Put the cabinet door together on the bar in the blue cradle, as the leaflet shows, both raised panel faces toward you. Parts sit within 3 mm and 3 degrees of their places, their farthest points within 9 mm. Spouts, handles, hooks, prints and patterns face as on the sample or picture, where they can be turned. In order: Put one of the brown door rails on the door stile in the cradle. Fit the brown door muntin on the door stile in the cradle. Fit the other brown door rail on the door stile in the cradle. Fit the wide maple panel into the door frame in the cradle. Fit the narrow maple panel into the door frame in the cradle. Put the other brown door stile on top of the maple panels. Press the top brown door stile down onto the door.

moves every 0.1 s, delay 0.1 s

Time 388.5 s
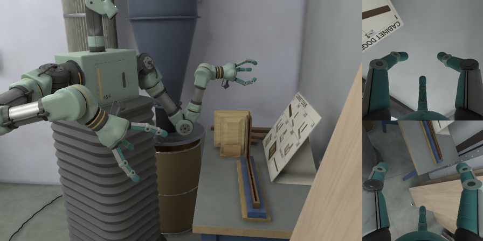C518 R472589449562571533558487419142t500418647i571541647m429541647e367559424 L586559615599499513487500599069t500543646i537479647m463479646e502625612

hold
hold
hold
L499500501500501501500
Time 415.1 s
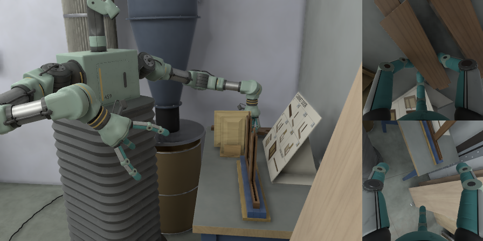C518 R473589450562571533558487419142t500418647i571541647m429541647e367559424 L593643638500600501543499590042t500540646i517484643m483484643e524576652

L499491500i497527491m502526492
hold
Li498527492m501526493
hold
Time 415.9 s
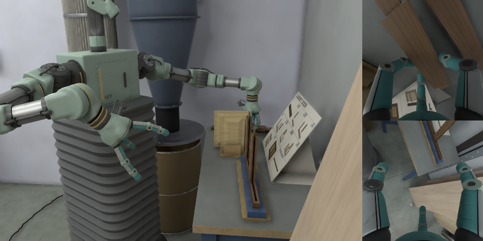C518 R473589450562571533558487419142t500418647i571541647m429541647e367559424 L593639637501600500543499590042t500541646i517485643m482485643e524574653

L503467489502498493500
L504455484502497490500
L505447479502497488500
L505441476502496487500
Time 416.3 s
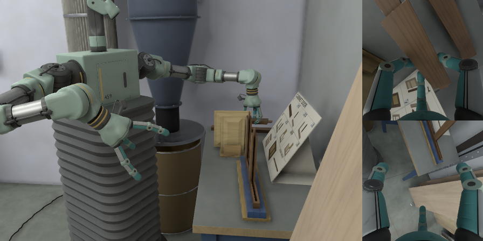C518 R473589450562571533558487419142t500418647i571541647m429541647e367559424 L595624632512599503540493591042t500541646i517485643m482485643e523566657

L504439473502496486500
L502439472501496485500
L501438472500496484500
L500439472499496483500
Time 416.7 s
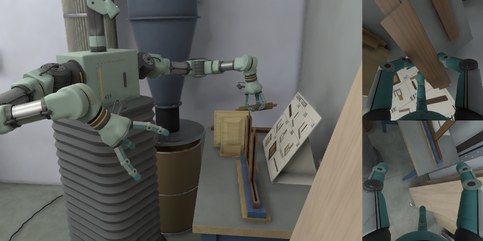C518 R473589450562571533558487419142t500418647i571541647m429541647e367559424 L597603622530595505533485593042t500541646i517485643m482485643e522560659

L499438473498496482500
L497439473498496481500
L496438475497495481500
L494439475496495480500
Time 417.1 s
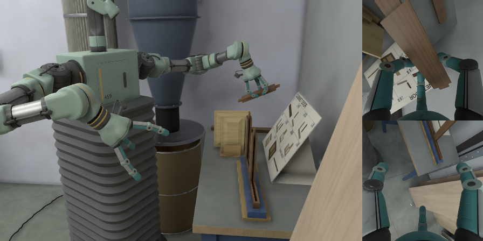C518 R473589450562571533558487419142t500418647i571541647m429541647e367559424 L597581613550586504524481595042t500541646i518485643m482485643e523556659

L493440475495495479500
L492443476495495478500
L491446477495495479500
L491454480495496482500
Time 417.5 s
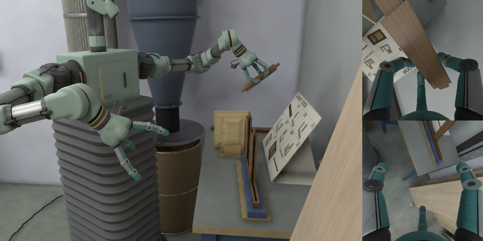C518 R473589450562571533558487419142t500418647i571541647m429541647e367559424 L595563605568573503514483597042t500541646i518485643m482485643e525554657

L491462482495497485500
L493473487497498489500
L495482492498498493500
L497490496
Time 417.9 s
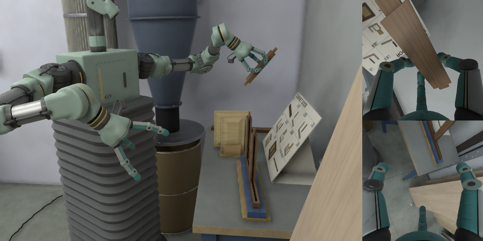C518 R473589450562571533558487419142t500418647i571541647m429541647e367559424 L592549599580559502507487599042t500541646i518485643m482485643e528554653

Lt500462484m500525493
hold
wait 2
L498499501500500499500
B500498496
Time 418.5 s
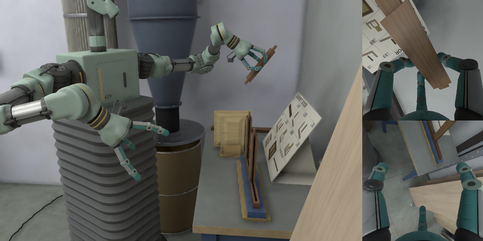C518 R473589450562571533558487419142t500418647i571541647m429541647e367559424 L592548598581559502507487599042t500541646i518485643m482485643e529554653

B499490483
B498479464
L496496496 B497470447
B497464437
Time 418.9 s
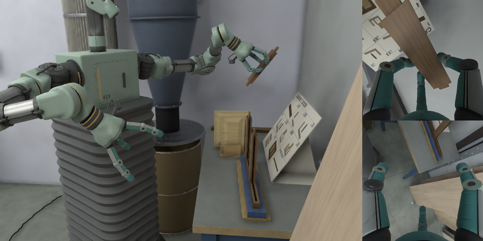C518 R463589444564572528552487416142t500418647i571541647m429541647e350559424 L592550585581559496513488598042t500541646i518485643m482485643e531554637

B496462434
B497465439
B497472451
B498483468
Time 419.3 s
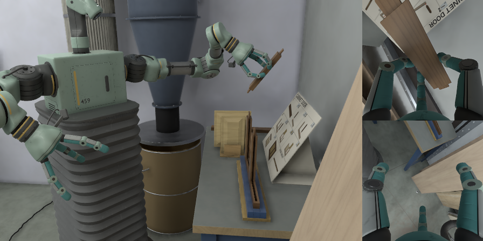C518 R433590426568571518538487408142t500418647i571541647m429541647e324559425 L582548544580558484529487595042t500541646i518485643m482485643e533554612

hold
hold
hold
hold
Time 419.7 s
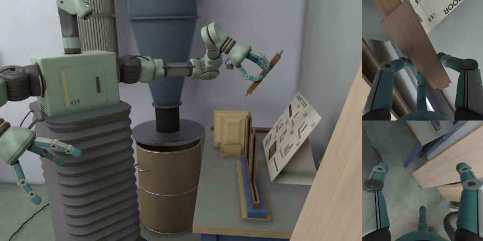C518 R423589423569571514533486407142t500418647i571541647m429541647e315559427 L579549533579558480533487593042t500541646i518485643m482485643e532554603

hold
hold
hold
hold
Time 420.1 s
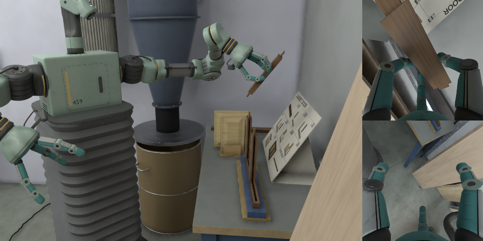C518 R423589423569571514533487407142t500418647i571541647m429541647e314559427 L579549533579558479534487593042t500541646i518485643m482485643e532554603

L500499502
hold
hold
hold
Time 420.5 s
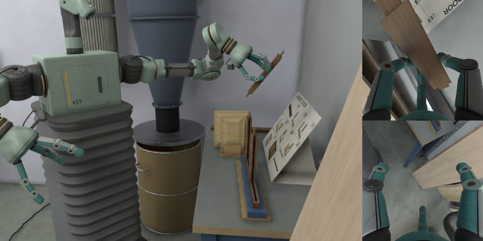C518 R423589423569571514533487407142t500418647i571541647m429541647e314559427 L579549533579558480534487593042t500541646i518485643m482485643e532554603

L498498496499500499500
L499499491498500497500
L501500481496500495500
L502502472494500493500
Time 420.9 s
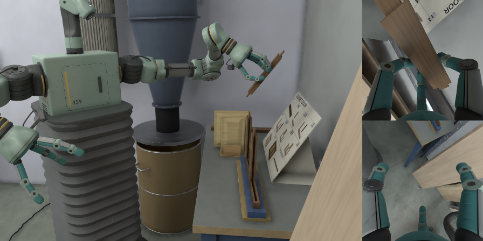C518 R423589423569571514533487407142t500418647i571541647m429541647e314559427 L579548531579557479534488593042t500541646i518485643m482485643e533554602

L502504459492500491500
L501507450490500489500
L499512443490499488500
L497516442490497488500
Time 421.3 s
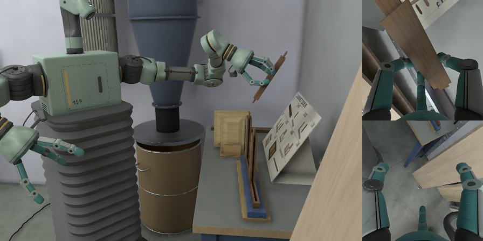C518 R423589423569571514533487407142t500418647i571541647m429541647e314559427 L580550518584547474532493594042t500541646i518485643m482485643e535561592

L494522442491495488500
L492527445491494487500
L490533448492493487500
L488538453494492487500
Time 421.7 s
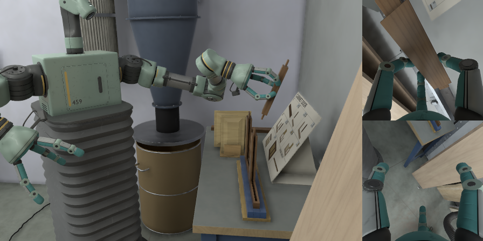C518 R423589423569571514533487407142t500418647i571541647m429541647e314559427 L578559495592529474526501596042t500541646i518485643m482485643e533577568

L485543457495492487500
L482546461497493487500
L479548464498494488500
L478548466499494490500e477528463
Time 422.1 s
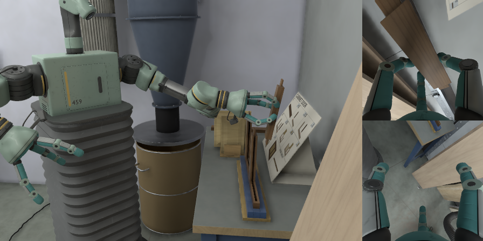C518 R423589423569571514533487407142t500418647i571541647m429541647e314559427 L573572481597515481518504598042t500541646i518485643m482485643e528587557

L476548468501495492500e476525464
L475548470502496493500e475523466
L477546474503497495500e476521470
L480543479502498496500
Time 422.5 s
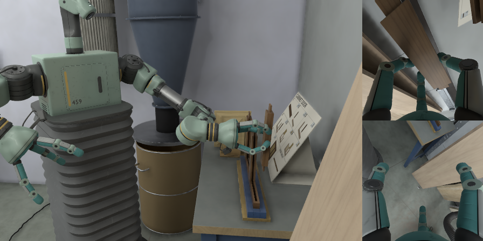C518 R423589423569571514533487407142t500418647i571541647m429541647e314559427 L563592468599503488512502599042t500541646i518485643m482485643e516599543

L485535485502499498500
L489528490
L494518496501500499500
L498512500501500500500
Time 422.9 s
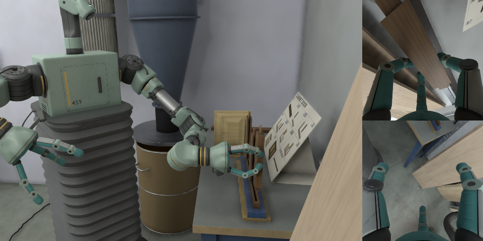C518 R423589422569571514533487407142t500418647i571541647m429541647e314559427 L558604462599501490510499599042t500541646i518485643m482485643e511603538

L500505501
hold
hold
hold
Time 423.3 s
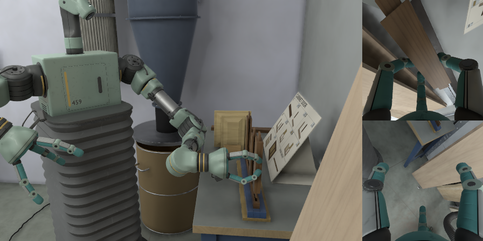C518 R423589423569571514533487407142t500418647i571541647m429541647e314559427 L557608462599501490510498599042t500541646i518485643m482485643e510605538

hold
hold
hold
L501499503
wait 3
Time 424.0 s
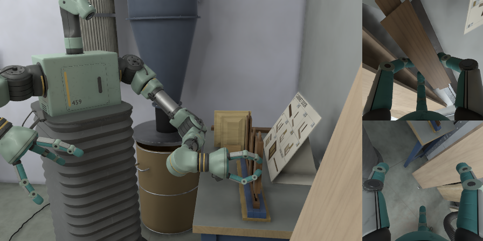C518 R423589423569571514533487407142t500418647i571541647m429541647e314559427 L558608462599501490510498599042t500541646i518485643m482485643e510605538

L500500502
L500501502
L500504502499500499500
L500505501
L500507501
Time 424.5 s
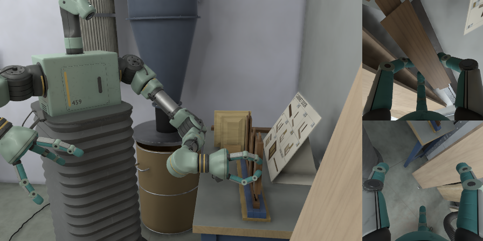C518 R423589423569571514533487407142t500418647i571541647m429541647e314559427 L558609462599500490510499599042t500541646i518485643m482485643e510605538

L500508501
L500509502
L499509502
L499508502
